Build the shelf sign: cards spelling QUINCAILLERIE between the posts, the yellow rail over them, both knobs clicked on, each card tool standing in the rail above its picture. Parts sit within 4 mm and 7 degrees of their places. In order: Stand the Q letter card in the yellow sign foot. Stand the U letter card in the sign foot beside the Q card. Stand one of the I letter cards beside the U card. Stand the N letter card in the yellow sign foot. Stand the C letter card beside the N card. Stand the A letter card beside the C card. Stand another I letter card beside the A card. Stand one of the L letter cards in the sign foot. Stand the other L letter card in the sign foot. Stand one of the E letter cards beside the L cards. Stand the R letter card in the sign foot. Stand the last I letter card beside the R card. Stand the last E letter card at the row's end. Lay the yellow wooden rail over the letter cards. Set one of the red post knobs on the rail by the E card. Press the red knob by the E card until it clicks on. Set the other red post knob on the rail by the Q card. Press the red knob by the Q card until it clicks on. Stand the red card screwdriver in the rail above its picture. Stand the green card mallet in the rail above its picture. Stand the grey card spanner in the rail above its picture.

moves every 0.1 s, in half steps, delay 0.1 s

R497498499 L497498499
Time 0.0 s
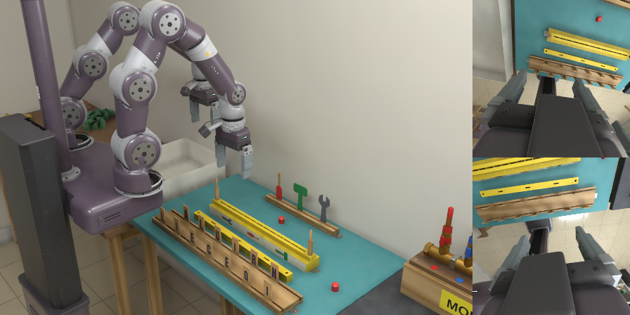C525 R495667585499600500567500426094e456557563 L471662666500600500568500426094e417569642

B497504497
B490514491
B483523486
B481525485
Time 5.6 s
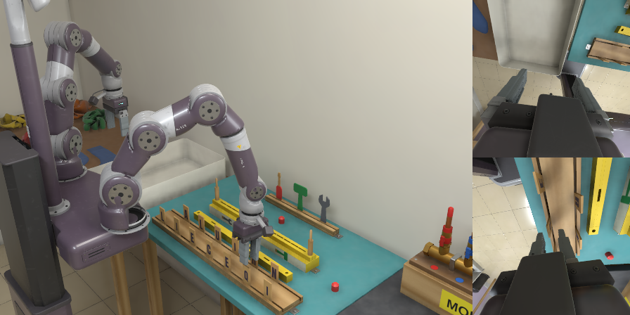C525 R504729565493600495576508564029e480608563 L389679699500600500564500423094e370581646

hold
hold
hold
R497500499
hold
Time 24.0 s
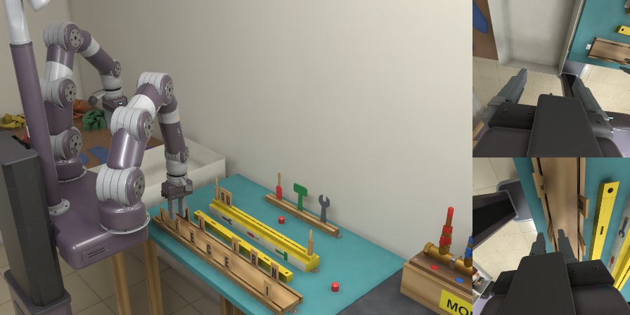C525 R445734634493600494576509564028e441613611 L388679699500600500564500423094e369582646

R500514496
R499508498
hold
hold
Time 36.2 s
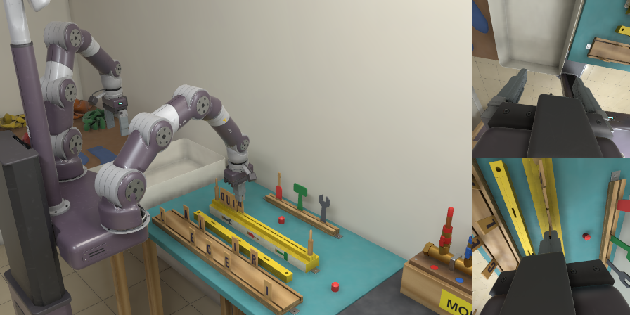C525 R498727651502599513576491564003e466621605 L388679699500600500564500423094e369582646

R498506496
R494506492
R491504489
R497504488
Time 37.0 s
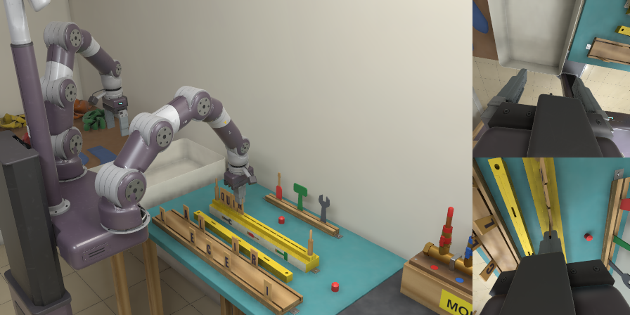C525 R498729650501599513576491564003e467622605 L388679699500600500564500423094e369582646

R500520511477500502500
R501514506483502501500
hold
hold
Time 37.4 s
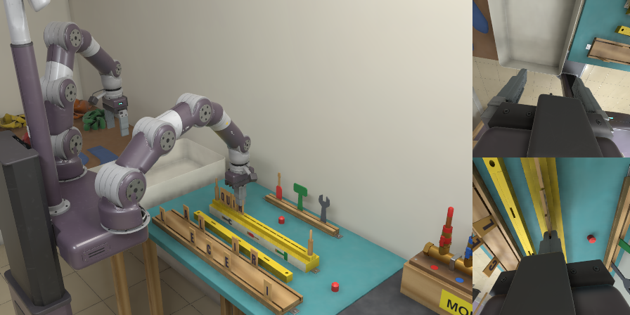C525 R499732652500600500576500564003e467629610 L389679699500600500564500423094e369582646

hold
R499500498501500502525
hold
R501498497500500500500
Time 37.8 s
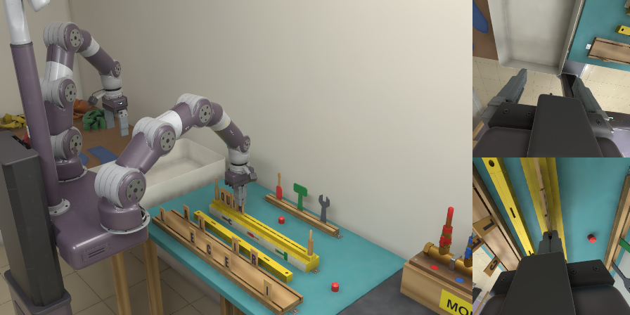C525 R498732652500600500577500564020e467629610 L388679699500600500564500423094e369582646

R501496497
R499492498
R499476498
R497460493
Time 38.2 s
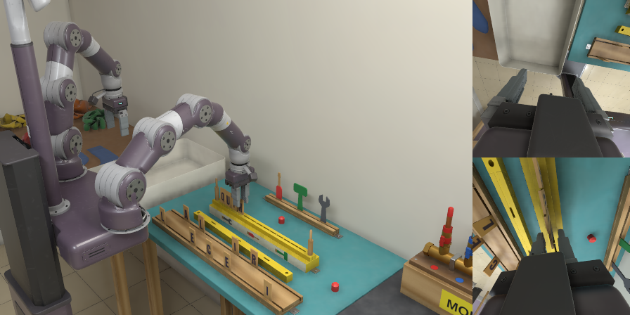C525 R499732652500600500577500564028e467629610 L388679699500600500564500423094e369582646

R488460473
R476472447498500501500
R463490422497500503500
R456506406495500504500
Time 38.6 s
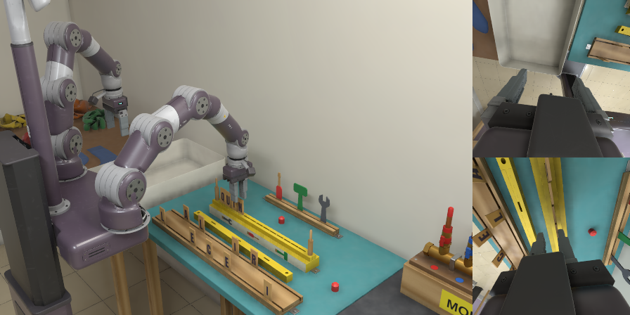C525 R496725647500600500577500564028e465621606 L388679699500600500564500423094e369582646

R454514398495500504500
R453514394495500504500e499462468 Le501502502
R453514394
R451514395498500505500
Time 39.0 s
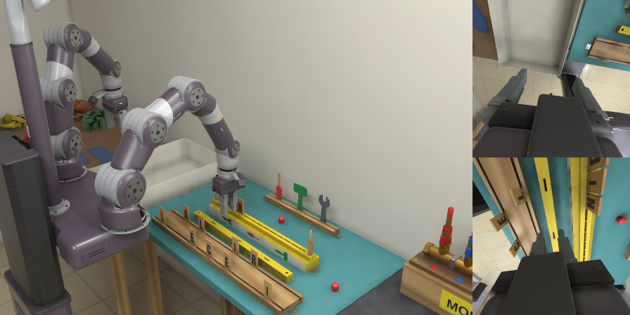C525 R487727627497600497577504564028e463612599 L388679699500600500564500423094e369582646

R453514398496500506500
R456512406495500504500
R468510429
R478506451497500503500
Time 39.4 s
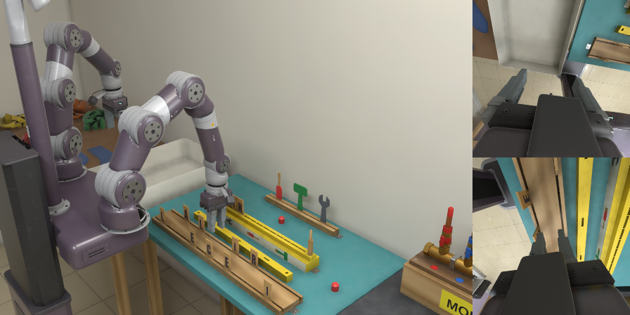C525 R478730607494600496576507564028e463607592 L388679699500600500564500423094e369582646

R488504473
R493502485
R496500491
hold
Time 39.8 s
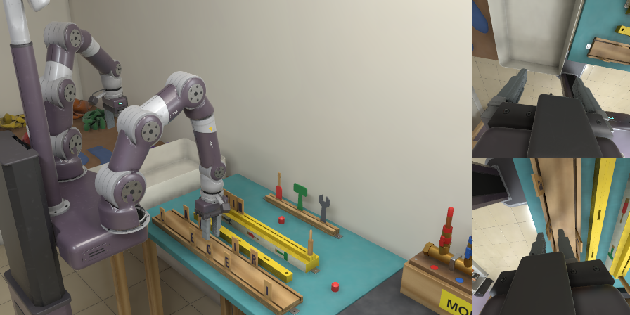C525 R475731600493600495576509564028e464607590 L389679699500600500564500423094e369582646

hold
hold
hold
R497514499
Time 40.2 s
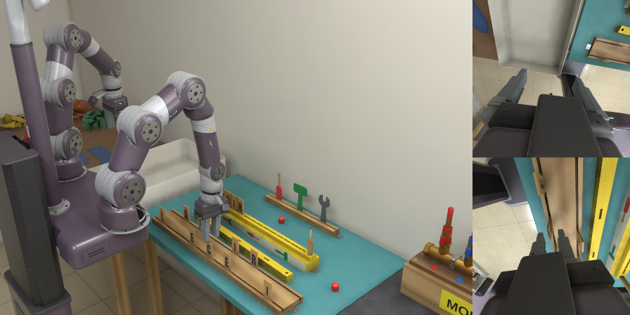C525 R474731599493600495576509564028e464607589 L389679699500600500564500423094e369582646

R497528497
R497532497
R497524497
R498514496
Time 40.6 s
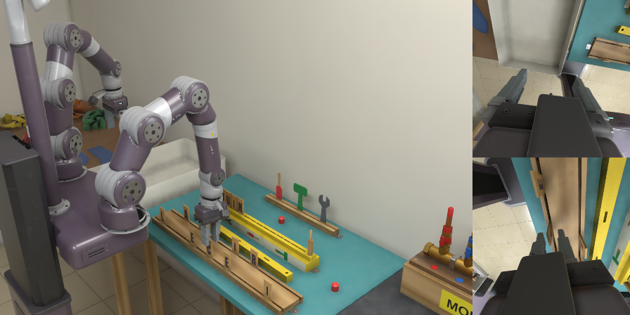C525 R474737599493600494576509564028e466611591 L389679699500600500564500423094e369582646

R498508496
R499504498
hold
hold
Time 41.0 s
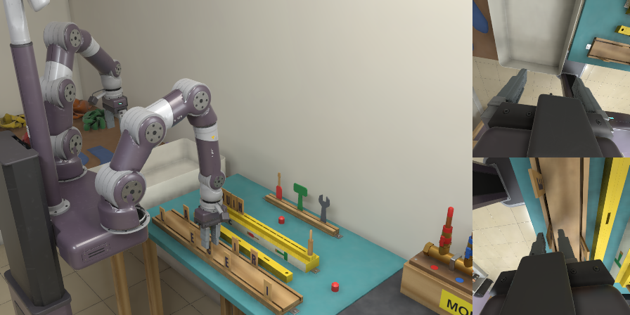C525 R474738599493600495576509564028e467613592 L388679699500600500564500423094e369582646

R499498498500500500472
hold
hold
hold
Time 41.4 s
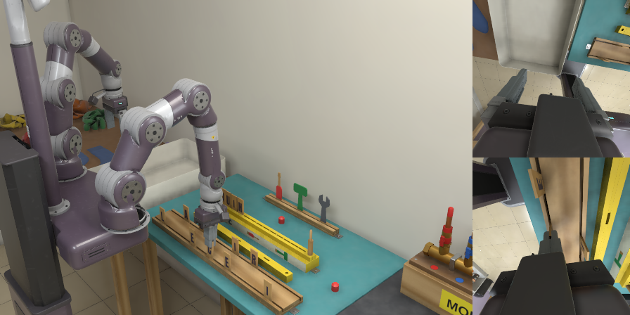C525 R474738599493600495576509564003e467613592 L389679699500600500564500423094e369582646

R499496498
R500478500
R503454501
R506428508
R512414517502500499500
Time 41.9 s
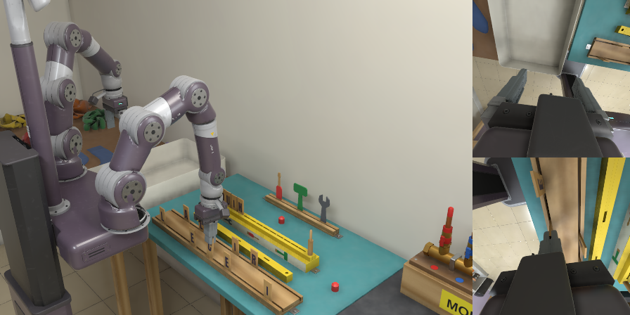C525 R474734599493600495576509564003e465609591 L389679699500600500564500423094e369582646

R525422537504500498500
R541440558505500498500
R554468577507500497500
R558492586509500496500
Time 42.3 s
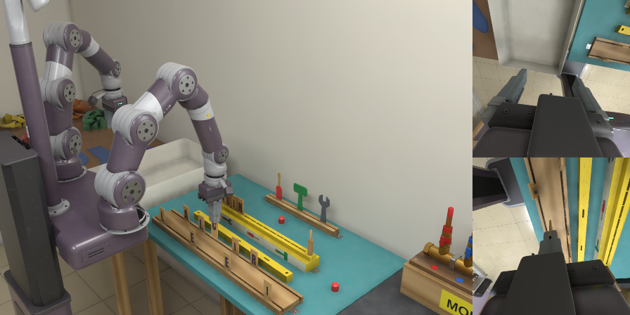C525 R479719607495600497576506564003e459600586 L388679699500600500564500423094e369582646

R560504590511500495500
R560506590511500495500
R557506589513500494500
R557508589512500492500
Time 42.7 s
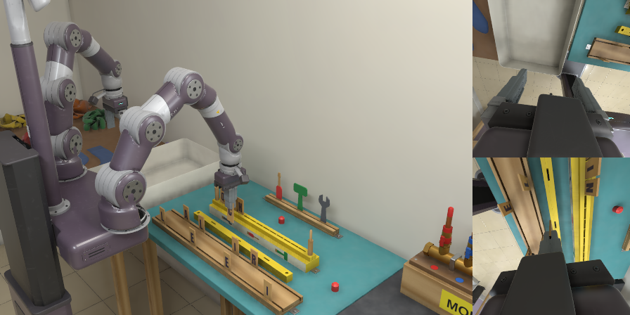C525 R492718625497600503577501564003e463606593 L389679699500600500564500423094e369582646

R551518580512500492500
R540530565511500495500
R525532541509500496500
R510530517
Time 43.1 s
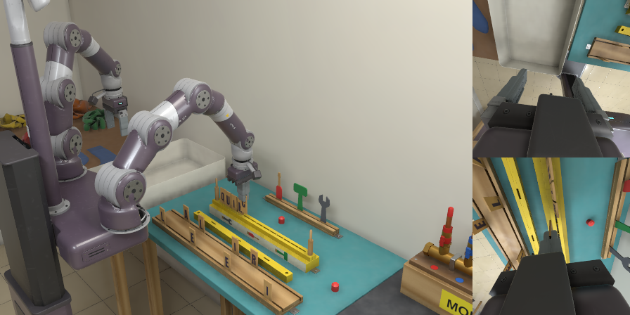C525 R502722642500600510576494564003e468616600 L389679699500600500564500423094e369582646

R502520504504500498500
R497512499
R499504498502500499500
hold
